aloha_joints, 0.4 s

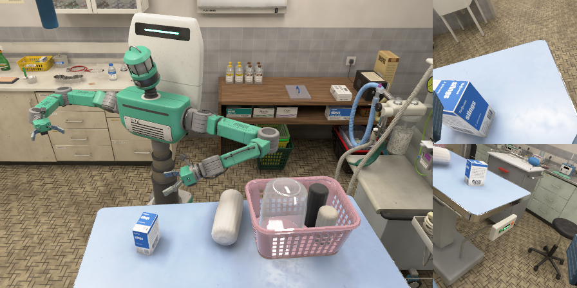R joints 140 96 45 122 -17 -36 102, 441 -334 1086, 46 88 -7, 89 -46 8, 116. L joints 107 88 76 118 -38 -34 120, 486 339 1044, 52 -79 -32, -85 -51 -11, 116. Torso joints 239. Base. Camera 1348 959 1908, -77 -34 -54, -41 91 0
[1.875, 1.528, 1.330, 2.051, -0.664, -0.599, 2.090, 1.00, 2.435, 1.668, 0.794, 2.122, -0.295, -0.629, 1.780, 1.00, 0.239, 0.000, 0.000, 0.000]

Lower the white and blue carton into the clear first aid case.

[1.921, 1.210, 1.318, 1.586, -0.647, -1.010, 2.027, 1.00, 2.435, 1.671, 0.796, 2.123, -0.297, -0.631, 1.782, 1.00, 0.239, 0.000, 0.000, 0.000]
